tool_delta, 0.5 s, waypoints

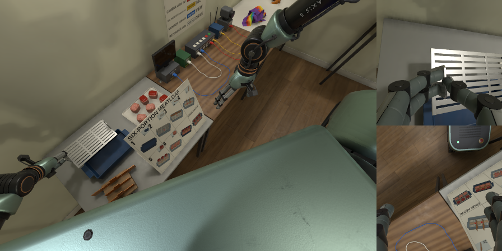R 187 486 376, 0 100 0, -94 0 -35, 126, tips 0 -75 146, 12 74 147, -12 74 147. L -566 654 174, -22 80 55, 68 -28 68, 0, tips 0 12 145, 12 -2 145, -12 -3 145. Base. Camera 818, 0 89 46, 100 0 0

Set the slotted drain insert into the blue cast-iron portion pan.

R499499500 L481500501500502504500t500474485i500516491m500519490 B500500500
